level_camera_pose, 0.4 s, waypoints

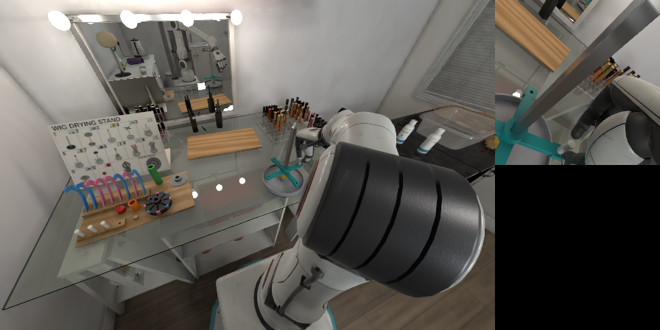R 251 504 576, 8 99 11, -25 -8 96, 10, tips 21 45 176, 22 88 178, 9 62 102, -14 57 92, -31 57 82. Base. Camera 632, 0 69 72, 100 0 0
R563626394508599511475492596010t500500500i500500500m500500500r500500500l500500500 B500500500

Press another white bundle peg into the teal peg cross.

R559610404508599510475492596000t501511498i501491498m500500502l501499501
